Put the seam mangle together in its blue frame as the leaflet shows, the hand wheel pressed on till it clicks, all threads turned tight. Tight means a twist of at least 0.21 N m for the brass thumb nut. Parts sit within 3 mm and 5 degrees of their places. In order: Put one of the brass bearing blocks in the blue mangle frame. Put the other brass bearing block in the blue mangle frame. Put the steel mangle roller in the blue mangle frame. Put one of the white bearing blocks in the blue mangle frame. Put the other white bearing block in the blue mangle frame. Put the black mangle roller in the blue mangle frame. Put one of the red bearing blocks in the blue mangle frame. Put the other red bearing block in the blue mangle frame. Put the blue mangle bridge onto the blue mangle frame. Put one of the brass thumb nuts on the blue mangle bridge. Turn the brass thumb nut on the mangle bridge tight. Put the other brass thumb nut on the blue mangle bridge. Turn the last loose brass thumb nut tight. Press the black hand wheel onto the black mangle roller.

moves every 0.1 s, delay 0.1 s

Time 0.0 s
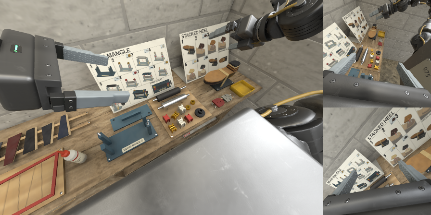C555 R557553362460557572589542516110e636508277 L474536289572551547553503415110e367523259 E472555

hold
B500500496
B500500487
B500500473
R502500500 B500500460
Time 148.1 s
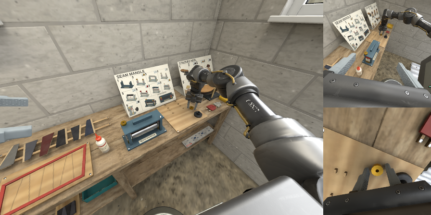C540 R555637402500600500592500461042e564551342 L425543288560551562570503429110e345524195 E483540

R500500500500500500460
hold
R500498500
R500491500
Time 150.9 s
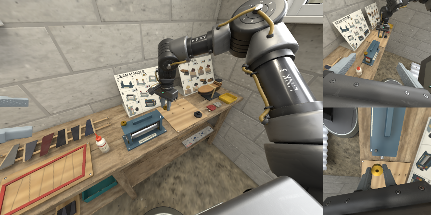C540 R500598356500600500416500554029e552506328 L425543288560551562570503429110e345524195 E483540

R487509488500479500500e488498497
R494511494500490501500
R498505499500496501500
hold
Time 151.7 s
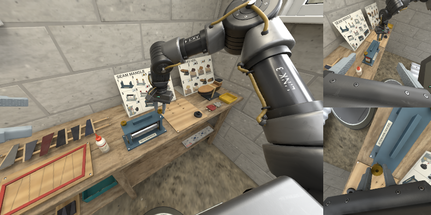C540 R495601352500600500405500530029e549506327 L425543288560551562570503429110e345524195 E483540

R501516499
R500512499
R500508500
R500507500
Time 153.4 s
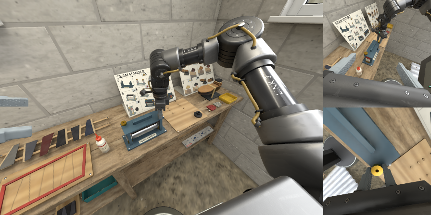C540 R496608352501600500517500599029e551517334 L425543288560551562570503429110e345524195 E483540

R500501500501558500500
R500501500501559500500e501503501
R500501500501559500500e500501500
R500501500501559500500e500500500
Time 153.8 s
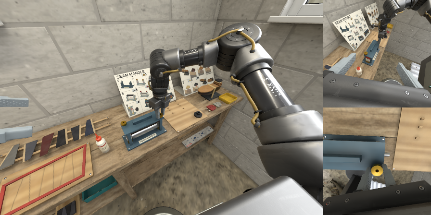C540 R496608352500600500581500558029e552519335 L425543288560551562570503429110e345524196 E483540

R501501500500558500500e499498499
R501501500500558500500
R501501500500559500500e499500500
R501501501500559500500e499500500
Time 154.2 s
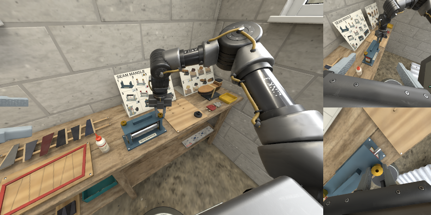C540 R496608352500600500600500494029e552519335 L425543288560551562570503429110e345524196 E483540

R501501500500559500500
R501501500500559500500e499500500
R501501500500559500500
R501501500500558499500e498501500
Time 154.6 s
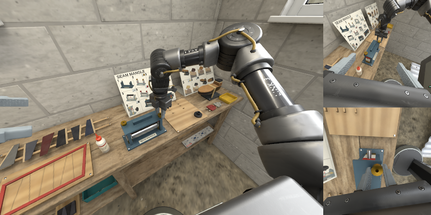C540 R496608352500600500567500425029e552520335 L425543288560551562570503429110e345524195 E483540

R501501500500559500500e498499499
R501501500500559500500
R501501500500559500500e499500500
R501501500500559500500e499500500
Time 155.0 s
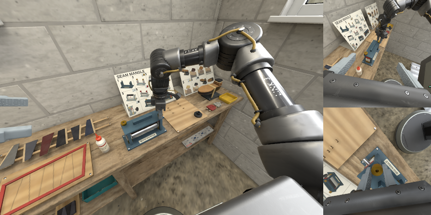C540 R496608352500600500495500400029e552519335 L425543288560551562570503429110e345524195 E483540

R501501500500559499500
R501501500500559499500e498500500
R501501500500555500500e499499500
R501501500500537500500
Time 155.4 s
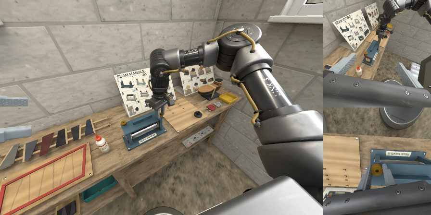C540 R496608352500600500421500439029e552520335 L425543288560551562570503429110e345524195 E483540

R501501500500517500500
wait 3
R500500500500500500500
hold
hold
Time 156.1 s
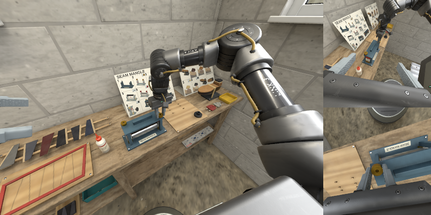C540 R496608352500600500412500452029e552520335 L425543288560551562570503429110e345524195 E483540

hold
R500500500500500500510
R500500500500500500508
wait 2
R501500500500491500500
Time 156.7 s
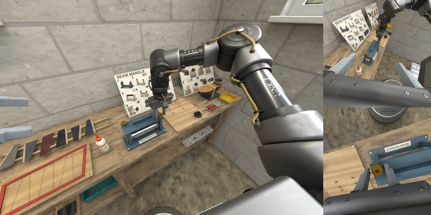C540 R496608352500600500412500452037e552520335 L425543288560551562570503429110e345524195 E483540

R501500500500470500500
R501501500500451500500
R500501500500442500500e495489495
R500500500500440500500
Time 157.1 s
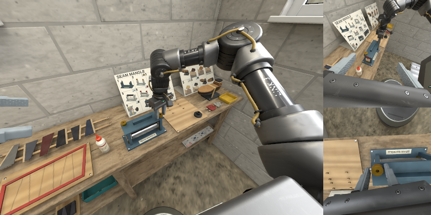C540 R496608352500600500433500426037e552519334 L425543288560551562570503429110e345524195 E483540

R500499500500440500500
R501500499500439500500e495489494
R500500500500439500500
R500500500500439500500
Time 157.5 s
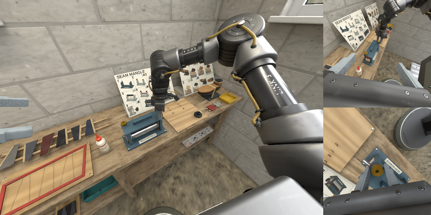C540 R496608352500600500517500401037e549513331 L425543288560551562570503429110e345524195 E483540

R500499500500440500500
R500499500500440500500e498495497
R500500500500440500500e500500500
R500500500500440500500
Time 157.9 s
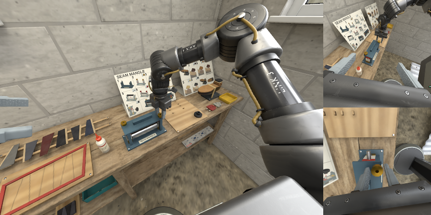C540 R496608352501600500583499444037e548511330 L425543288560551562570503429110e345524195 E483540

R500500500500440500500e500499499
R500500500500439500500e501501501
R500500500500439500500
R500500500500439500500e501502501
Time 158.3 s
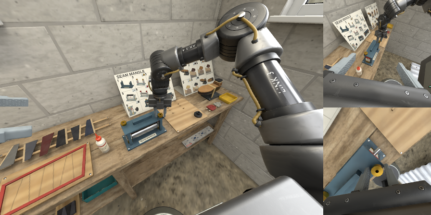C540 R496608352500600500599499510037e548511330 L425543288560551562570503429110e345524195 E483540

R501500500500440500500
R501500500500440500500e501502501
R500499500500440500500
R500500499499440500500e500501501
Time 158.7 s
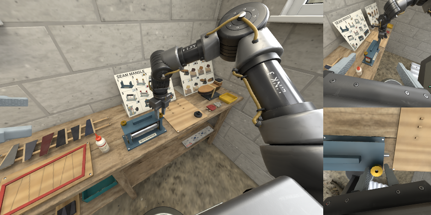C540 R496608352500600500553499585037e548511330 L425543288560551562570503429110e345524195 E483540

R500500500499439500500e499500500
R500500500500439500500e501503502
R500500500500440500500
R501500500500439500500e499499499
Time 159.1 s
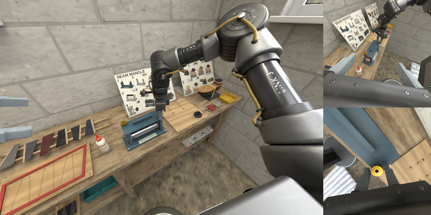C540 R496608352500600500476500597037e548511330 L425543288560551562570503429110e345524195 E483540

R501500500500439500500e500501500
R500499500500448500500
R500500500500468500500
hold
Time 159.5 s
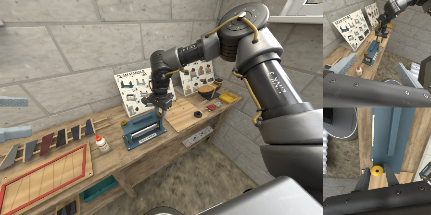C540 R496608352500600500417500556037e548511330 L425543288560551562570503429110e345524195 E483540

hold
hold
R500500500500500500463
hold
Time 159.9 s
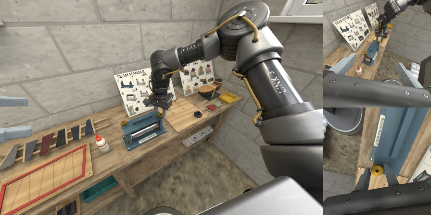C540 R496608352500600500414500551037e548511330 L425543288560551562570503429110e345524195 E483540

hold
hold
R500500500500509500500
R500500500500529500500
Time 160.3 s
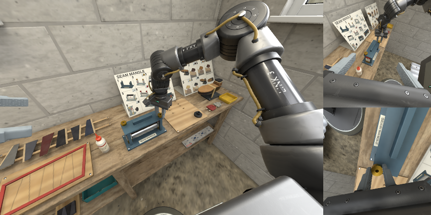C540 R496608352500600500416500554027e548511330 L425543288560551562570503429110e345524195 E483540

R500500500500549500500
R500500500500558500500
R500500500500560500500
R500500500500560500500
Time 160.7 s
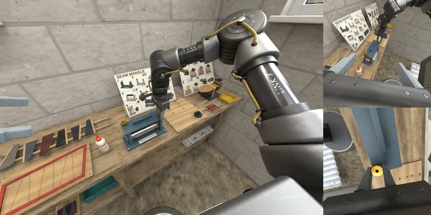C540 R496608352500600500470500596027e550515332 L425543288560551562570503429110e345524195 E483540

R500500500500560500500
R500500500501561500500
R500500500501561500500
R500500500500560500500e502506503
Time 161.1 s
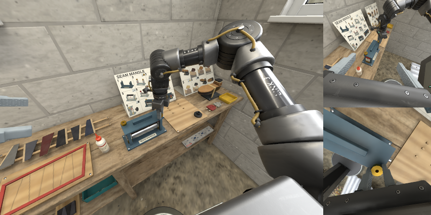C540 R496608352500600500549500587027e552520335 L425543288560551562570503429110e345524195 E483540

R500500501500560500500e499499500
R500500501501561500500
R500500501501560500500e499498499
R500500501501560500500e499498499
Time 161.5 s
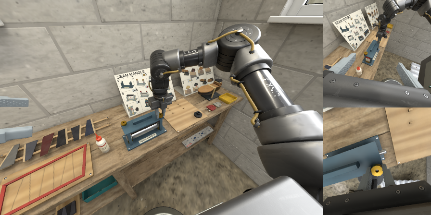C540 R496608352500600500597500525027e552521335 L425543288560551562570503429110e345524196 E483540

R500500501501560500500
R501500501501561500500e499498499
R501500501501561500500
R501500501501561499500e498498499
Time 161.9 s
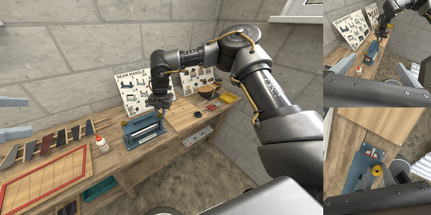C540 R496608352500600500590500457027e552521335 L425543288560551562570503429110e345524195 E483540

R501500501500561499500e499498499
R501500501500560500500
R501500501501560499500e498498499
R501500500500560499500e499500500
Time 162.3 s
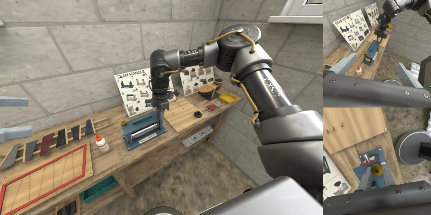C540 R496608352500600500522500402027e552521335 L425543288560551562570503429110e345524196 E483540

R501500500500561500500e499497499
R501500500500561500500e499498499
R501500500500560500500
R501500500500561500500e500503501
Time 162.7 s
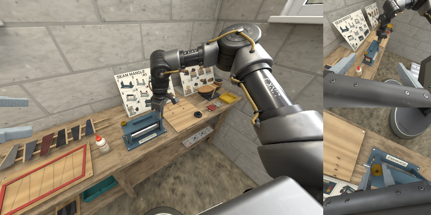C540 R496609352500600500454500411027e552520335 L425543288560551562570503429110e345524195 E483540

R501500500500553500500e499498499
R501500500500532499500
hold
hold
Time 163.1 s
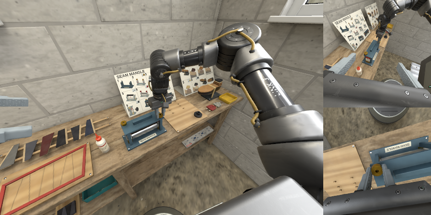C540 R496608352500600500412500452027e552520335 L425543288560551562570503429110e345524195 E483540

hold
hold
R501500500500500500510
hold
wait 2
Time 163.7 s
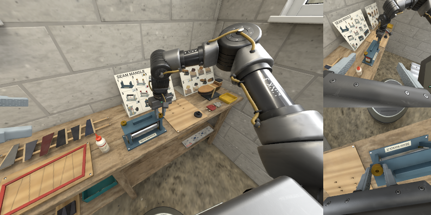C540 R496608352500600500412500452037e552520335 L425543288560551562570503429110e345524195 E483540

R500500500500498499500
R500500500500482500500
R500500499500460500500
R500500499500445500500e497489495
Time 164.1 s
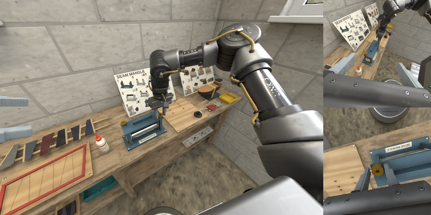C540 R496609352500600500420500440037e552519334 L425543288560551562570503429110e345524195 E483540

R500499499500440500500
R500499500500440500500
R500500500500440500500e496489494
R500500501500439500500
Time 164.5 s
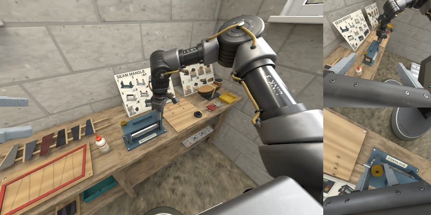C540 R496609352500600500486500401037e550515332 L425543288560551562570503429110e345524196 E483540

R500499500500439500500
R500499500500439500500
R500500500500440500500e498496498
R501500500500440500500
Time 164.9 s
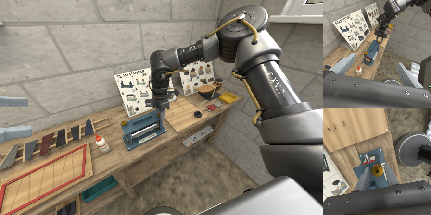C540 R496608352500600500554500416037e549512331 L425543288560551562570503429110e345524195 E483540

R500500500500440500500e501501501
R500500500500439500500
R500500500500439500500e500503502
R500500500500439500500
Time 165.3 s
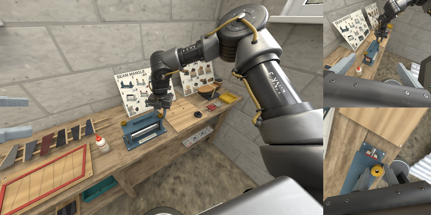C540 R496609352500600500599500490037e548511330 L425543288560551562570503429110e345524195 E483540

R500500500500439500500e501502501
R500500500500439500500
R500500500500439500500e500502501
R501499500500440499500
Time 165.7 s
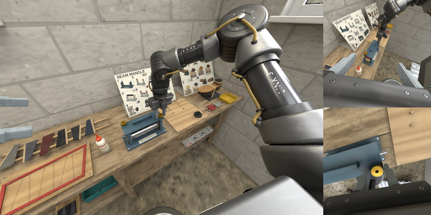C540 R496609352500600500576500565037e548511330 L425543288560551562570503429110e345524195 E483540

R501500499500439499500e500500500
R500500499500439500500e500501500
R500500500499440500500e502502501
R500500501499440500500e501502501
